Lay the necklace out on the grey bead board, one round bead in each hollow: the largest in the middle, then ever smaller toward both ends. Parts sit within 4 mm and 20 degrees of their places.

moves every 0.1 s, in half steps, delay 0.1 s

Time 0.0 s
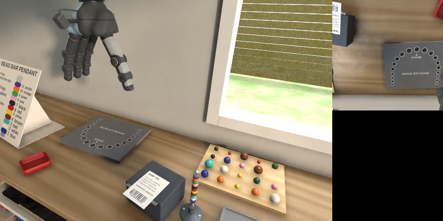C526 R461540381500600500413500548153t500408676i530590678m500590678r470590678e441403288

hold
Ri500503499r500503499
Ri500513494r500513494
Ri500520490r500520490
Ri500528483r500528483
Ri500522485r500522485
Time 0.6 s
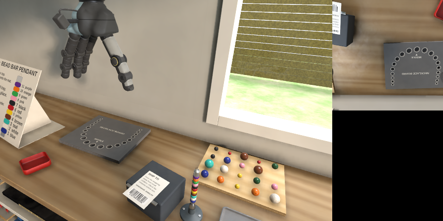C526 R461540381500600500413500548153t500408676i530606671m500590678r470606671e441403288

Ri500512491r500512491
Ri500506495r500506495
Ri500503497r500503497
hold
R503500499t500504500m500497500
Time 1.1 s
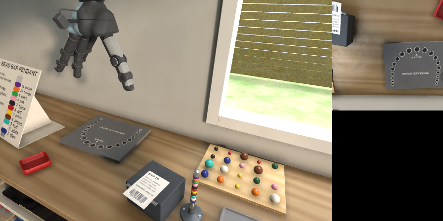C526 R461540381500600500413500548153t500407676i530622659m500590678r470622659e441403288

R507502500500498500500t500507500m500493500
R513504498t500510500m500490500
R517506499500496500500t500510500m500490500
R524508499500494500500t500510499m500490499
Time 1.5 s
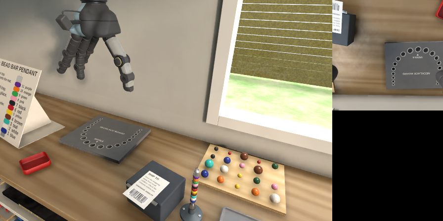C526 R462540381500600500412500548146t500414676i530621660m500583679r470621660e441403289

R530510497500494500500t500508499m500490499
R537512497500494500500t500507500m500489500
R542512497500492500500t500506500m500489500
R547514496500490500500t500507500m500489500
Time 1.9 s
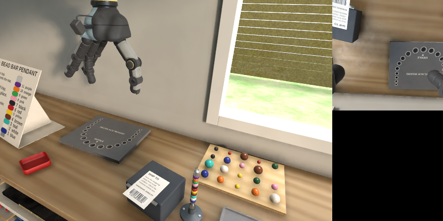C526 R468542380500600500410500544122t500425676i530621660m500570678r470621660e444405289

R552518497500488500500t500507500m500489500
R556518497500488500500t500508500m500489500
R556518497500488500500t500508499m500489500
R557520495501488498500t500509500m500488500
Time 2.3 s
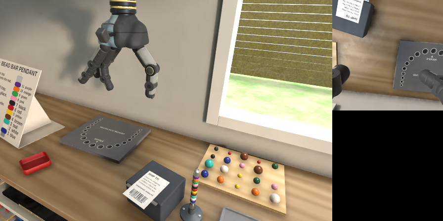C526 R479546380500600500407500536101t500432676i530621660m500556678r470621660e451407291

R556518497501488498500t500509500m500488500
R557518495500488500500t500509500m500489500
R556518497500488500500t500509500m500495500
R557518495501488498500t500509500m500496500
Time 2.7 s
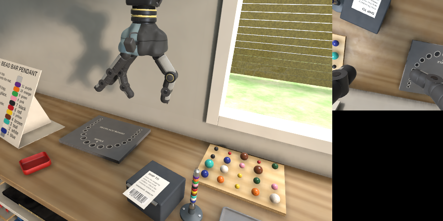C526 R492550379500600499404500527075t500443676i530621660m500541678r470621660e458411292

R556518497501488498500t500510500
R557518495500488500500t500511500
R559520496500488500500t500501500m500498500
R557520495500488500500t500506499i500502498m500487498r500502498
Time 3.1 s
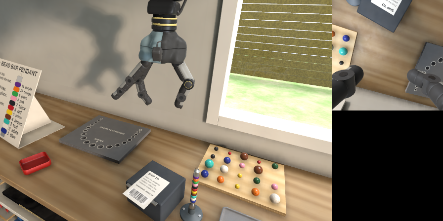C526 R504554378500600499402500518062t500454676i530621660m500539678r470621660e465415293

R556518497501488498500t500502500i500504496m500499500r500504496
R556518497501488498500t500505500i500504496r500504496
R559518496500490500500i500504496m500501500r500504496
R557520495500490500500t500503500i500505496m500503500r500505496
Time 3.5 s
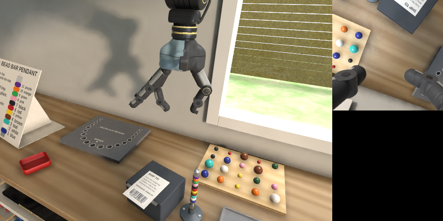C526 R516558377500600500400500509056t500457676i530620661m500536678r470620661e473419294

R556518497501488498500t500502500
R556518497501488498500
R556518497500488500500
R557520495500488500500
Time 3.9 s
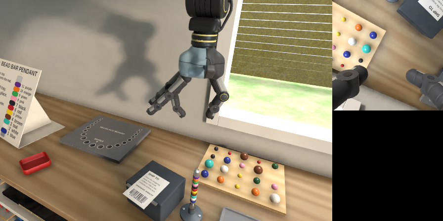C526 R528562376500600500400500501056t500459676i530623659m500537678r470623659e480425294

R557520495501488498500
R556516497503488499500
R554518496500488500500
R552516497500490500500
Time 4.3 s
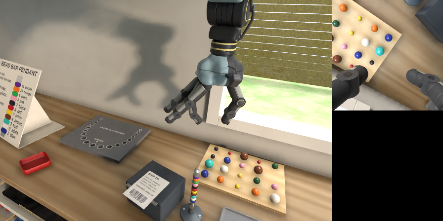C526 R540566376499600500400499491056t500459676i530623658m500538678r470623658e488431294

R544516497501492498500
R537512497501492498500
R533510497501492498500
R529508499500494500500
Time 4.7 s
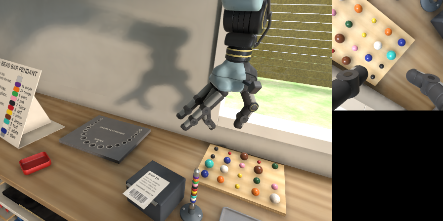C526 R549569375500600500401500485056t500459676i530623658m500538678r470623658e494436294

R523508498500496500500
R517506499500496500500
R512504500
R507502500
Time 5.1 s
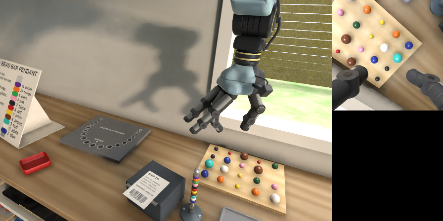C526 R553571374499600500402499481056t500459676i530623658m500538678r470623658e497440293

hold
hold
hold
R495510504
R490522505498500499500
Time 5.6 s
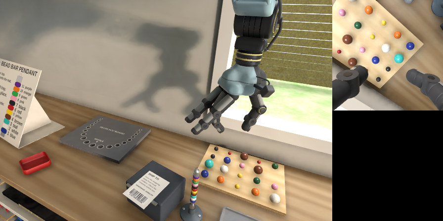C526 R554571374500600500402500481056t500459676i530623658m500538678r470623658e497440294

R482540510497500498500
R476554516495498497500
R470570522494500499500
R467578522494500499500
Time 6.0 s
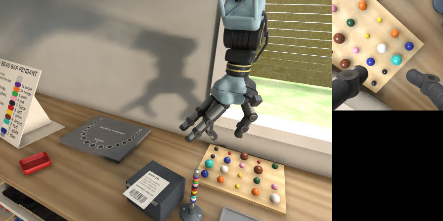C526 R550580377501600497402500481056t500459676i530623658m500538678r470623658e497444298

R470574522494500499500
R474560519495500497500
R483542513497500498500
R487528506
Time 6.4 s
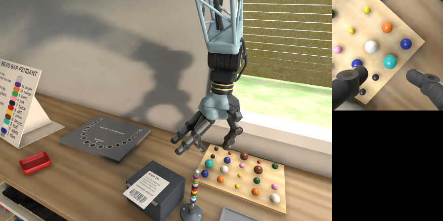C526 R544595381502600493402500481056t500459676i530623658m500538678r470623658e497452307

R494512501498500499500
R497504501
hold
hold
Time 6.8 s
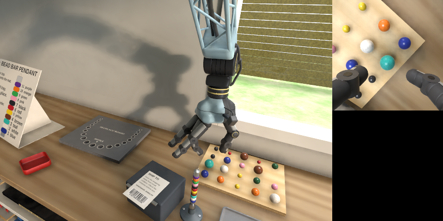C526 R543597382502600491402501481056t500459676i530623658m500538678r470623658e496454310

R501512498t500502500m500499500
R500528500t500505500m500496500
R500540500t500505500
R500542500t500505500m500496500
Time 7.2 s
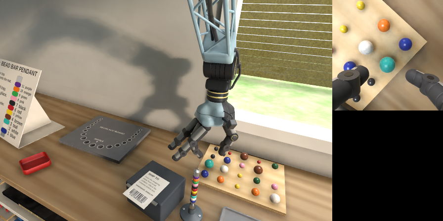C526 R543601382502600491402500481051t500461676i530623658m500536678r470623658e497456310

R499538497t500505500m500496501
R501532498t500505500m500496501
R502522501t500505500m500495500
R500512500t500505500m500494500
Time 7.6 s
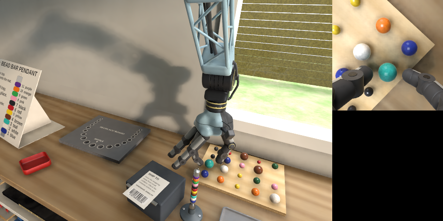C526 R543608381502600491402500481041t500467676i530623658m500531679r470623658e498461312

R498506499t500505500m500494500
Rt500505500m500495500
R500500500t500505500m500494500
Rt500505500m500494500
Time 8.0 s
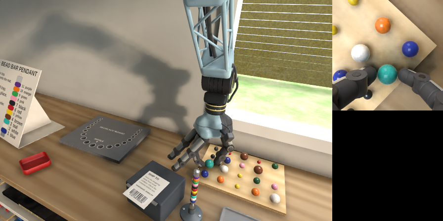C526 R543610381502600491402501481029t500472676i530623658m500525678r470623658e499462313

Rt500505500m500499500
Rt500502499i500500499m500495498r500500499
Rt500502499i500498502m500494498r500498502
Ri500497503r500497503
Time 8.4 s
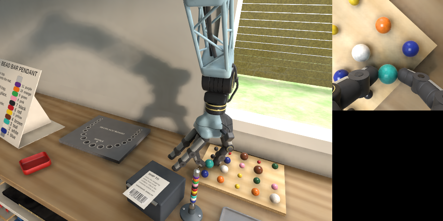C526 R543610381502600491402501481027t500474676i530621660m500524679r470621660e499462313

R500494500i500498502r500498502
R500488500t500503499i500498502m500495498r500498502
R500480500
R498472499
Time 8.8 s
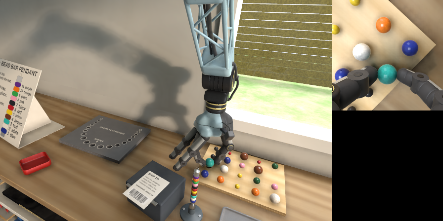C526 R543608382502600491402501481026t500474676i530618663m500523678r470618663e498461313

R500466500
R501462498
R501466498i500499501r500499501
R498472499
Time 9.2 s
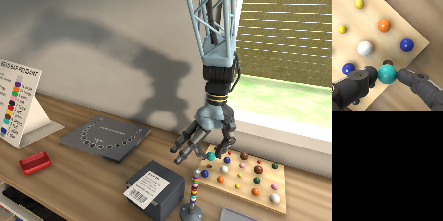C526 R543602381502600492402501481026t500474676i530618663m500523678r470618663e497457311

R499484502
hold
R500500500
hold
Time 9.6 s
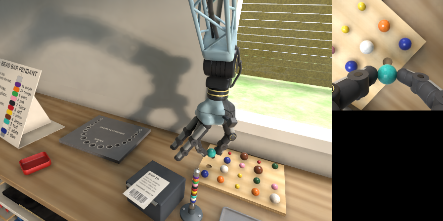C526 R543598381502600492402501481026t500474676i530617664m500523678r470617664e497455310

R497498501
R490496505500502500500
R481494512502506501500
R463488522502510501500e474486515
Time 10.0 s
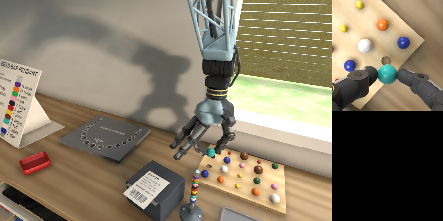C526 R542598382502600492402500482026t500474676i530617664m500523678r470617664e496455310

R447482528502514501500
R426478536500518500500
R413478538502518501500
R403480539502516501500
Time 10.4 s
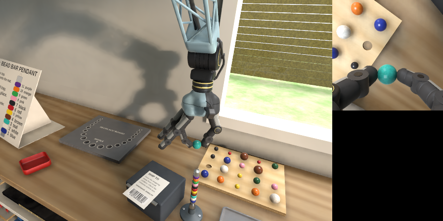C526 R529594389501600493400500493026t500474676i530617664m500523678r470617664e490451314

R398482536503514499500
R396488532503510499500
R394492526
R395496522502502501500
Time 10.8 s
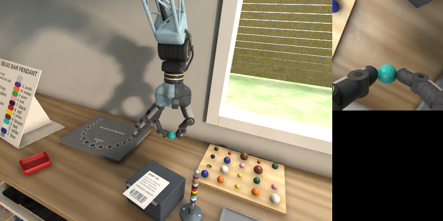C526 R508591396501600495400501502026t500474676i530617664m500523678r470617664e479445318

R393498521502500501500
R391498520502498501500
R392500518503496502500
R392500515
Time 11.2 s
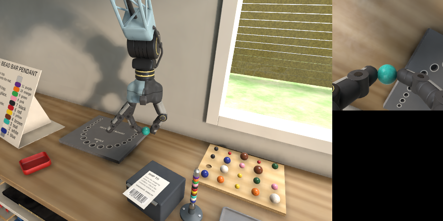C526 R486591401501600496400501502026t500474676i530617664m500523678r470617664e468440322

R392500515502496501500
R391502517502496501500
R392504515502496501500
R397502514503496502500e442490518
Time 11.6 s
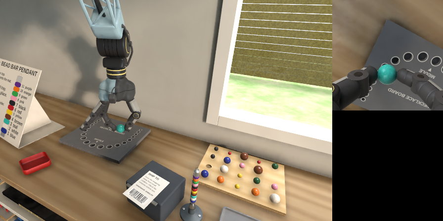C526 R466591404500600498400500499026t500474676i530617664m500523678r470617664e458437326

R401502512502494501500e445492517
R415502511502494501500
R433502510
R454500507502498501500
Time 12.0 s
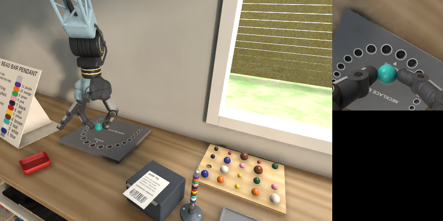C526 R446592407500600499400500496026t500474676i530617664m500523678r470617664e447436330

R467500503
hold
R497500501
hold
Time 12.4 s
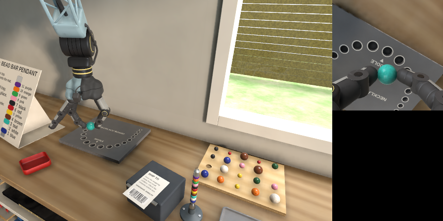C526 R438592408500600500400500495026t500474676i530617664m500523678r470617664e443436331

hold
R499506494
R499516490
R500530488
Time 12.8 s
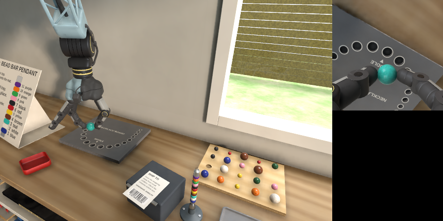C526 R438593407500600500400500495026t500474676i530617664m500523678r470617664e443436331

R501538491
R501544491
R501544494
R499540497
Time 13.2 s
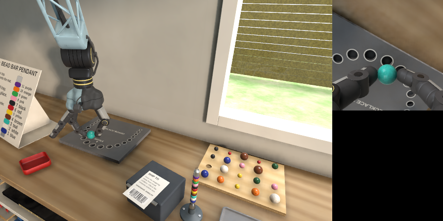C526 R438601405499600500400499495026t500474676i530617664m500523678r470617664e444440333

R500534500
R500524500
R500514500
R498506499
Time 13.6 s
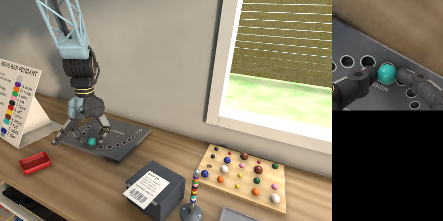C526 R438607405500600500400500495026t500474676i530617664m500523678r470617664e444444337

hold
R500500500
hold
Rm500497499
Rt500501500m500499500
R500502500t500499500m500501500
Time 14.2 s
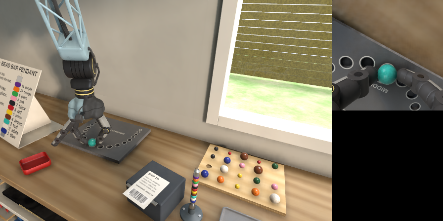C526 R438608405500600500400500495026t500474676i530617664m500523678r470617664e444445337

hold
Rt500499500m500501500
Rt500498500m500501500
R500498500t500496500m500503500
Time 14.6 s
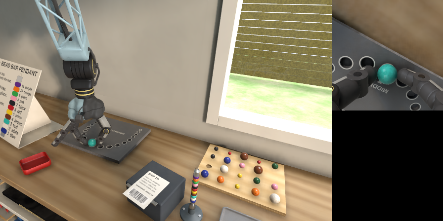C526 R438609405500600500400500495029t500473676i530617664m500525678r470617664e444445337

R500488500t500493500i500503498m500506500r500503498
R501476498t500491500i500505496m500509500r500505496
R505464496t500491500i500506495m500510500r500506495
R514456497
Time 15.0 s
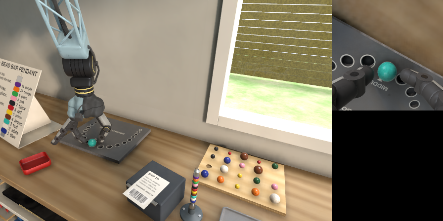C526 R438606405500600500400500495040t500467676i530618663m500530678r470618663e444443336

R542454493i500504496r500504496
R569460487i500503497r500503497
R593470482500502500500
R604478480i500505496r500505496
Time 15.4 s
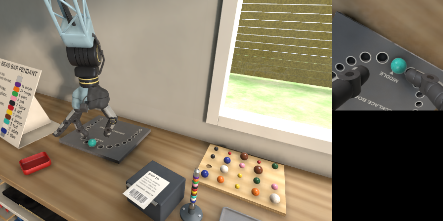C526 R446598404500600500400500495053t500461676i530621660m500537678r470621660e448438330

R609484480
R610488481i500503497r500503497
R610492481
R610494481e550506477
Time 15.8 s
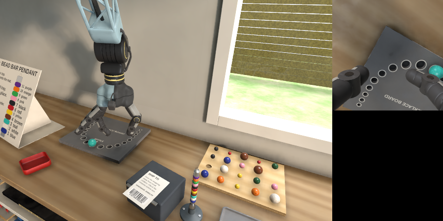C526 R468594399500600500400500496053t500461676i530625657m500537678r470625657e461437324

R611494480501502498500e548508476
R611496480e551510475
R610498479
R610500479
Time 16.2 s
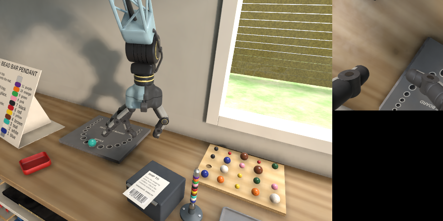C526 R491593395500600500400500496054t500461676i530625657m500537678r470625657e472438318

R610500479
R611500480
R610502479
R609502480
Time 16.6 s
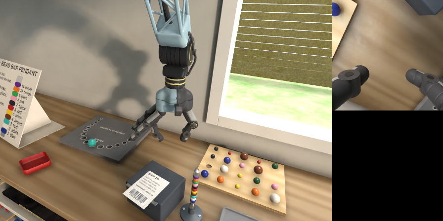C526 R514593391500600500400500496054t500461676i530625657m500537678r470625657e484443312

R609502480
R608504477
R609506476
R611506477
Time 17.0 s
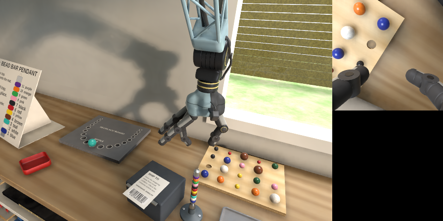C526 R537593386500600500400500496054t500461676i530625657m500537678r470625657e495449307

R610508479
R608510477
R605510478501498498500
R601508478
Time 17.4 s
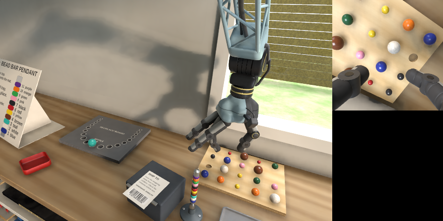C526 R557595382500600500400500496054t500461676i530625657m500537678r470625657e505459303

R584508482
R568506486
R547504492
R532502494
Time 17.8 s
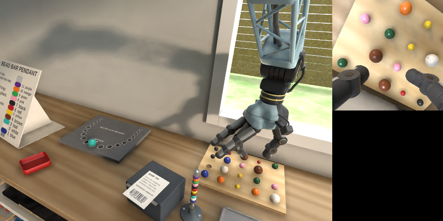C526 R576597377500600500400500495054t500461676i530625657m500537678r470625657e512470300

R515502498
hold
hold
hold
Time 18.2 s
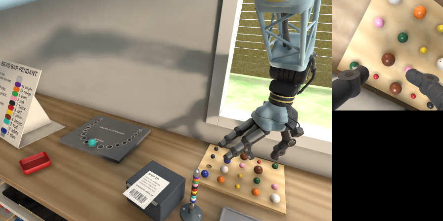C526 R582597376500600500400500495054t500461676i530625657m500537678r470625657e513473300

R498512499t500503500m500498500
R498528499t500506500m500494500
R498540499
R498542499t500506500m500494500
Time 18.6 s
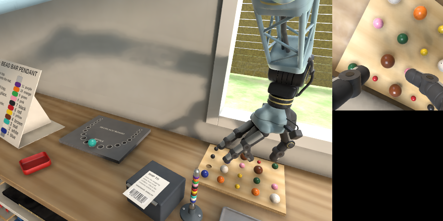C526 R582600376500600500400500495050t500463676i530625657m500535678r470625657e514474301

R498538499t500506500m500494500
R498534499t500506500m500494500
R500522500t500506500m500494500
R501512498t500506500m500494500
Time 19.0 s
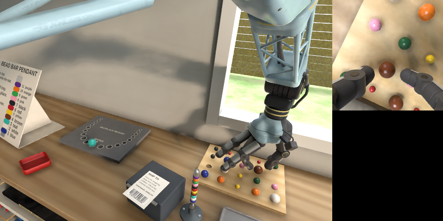C526 R582608376500600500400500495035t500469676i530625657m500528678r470625657e515479302

R501504498t500506500m500494500
Rt500506500m500494500
Rt500503500m500499500
Rt500503499i500497502m500495498r500497502
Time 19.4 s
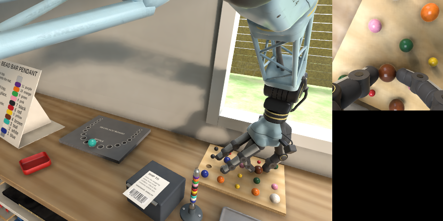C526 R582610376500600500400500495024t500475677i530625657m500522679r470625657e515480302

Rt500503498i500493506r500493506
Rt500505498i500493506m500493498r500493506
R500496500i500494505r500494505
R500490500i500493506r500493506
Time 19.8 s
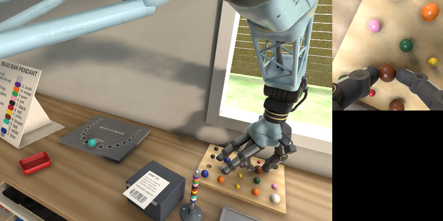C526 R582610376500600500400500495023t500476676i530620661m500522678r470620661e515480302

R500480500
R498470499
R498464499i500501499r500501499
R499462502
